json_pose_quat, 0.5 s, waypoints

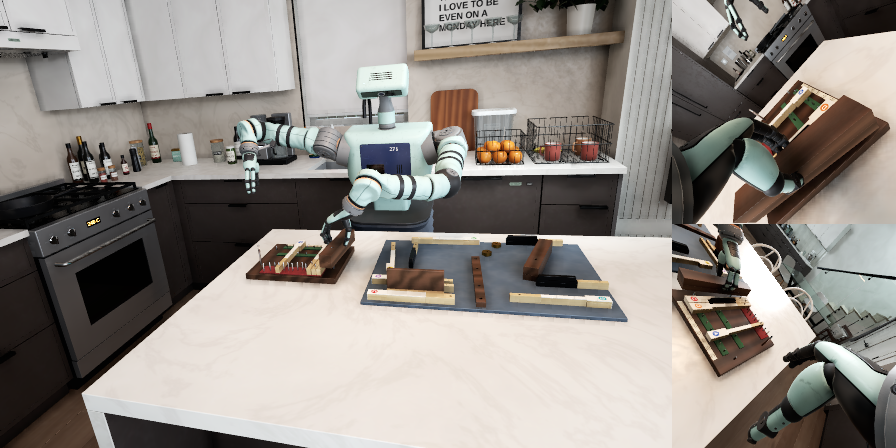R 408 -392 1121, 0 0 -100, 97 25 0, 81, tips 13 -10 103, 20 89 104, 5 90 105. L 554 -68 992, 0 -3 -100, -2 100 -3, 31, tips 11 -18 104, 20 -61 105, 6 -62 105. Base. Camera 1666 286 1450, -90 -29 -33, -28 96 -8
{"right": {"position": [0.408, -0.392, 1.121], "rotation": [0.000, -0.611, -0.791, 0.000], "gripper": 0.081, "thumb": [0.013, -0.010, 0.103], "index": [0.020, 0.089, 0.104], "middle": [0.005, 0.090, 0.105]}, "left": {"position": [0.554, -0.068, 0.992], "rotation": [0.002, 0.011, -1.000, 0.013], "gripper": 0.031, "thumb": [0.011, -0.018, 0.104], "index": [0.020, -0.061, 0.105], "middle": [0.006, -0.062, 0.105]}, "base": [0.000, 0.000, 0.000]}

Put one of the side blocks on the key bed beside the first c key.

{"right": {"thumb": [0.012, -0.010, 0.103], "middle": [0.006, 0.090, 0.105]}, "left": {"position": [0.554, -0.072, 0.991], "rotation": [0.014, 0.054, -0.998, 0.016], "gripper": 0.016, "thumb": [0.015, -0.032, 0.101], "index": [0.019, -0.052, 0.104], "middle": [0.005, -0.054, 0.103]}}
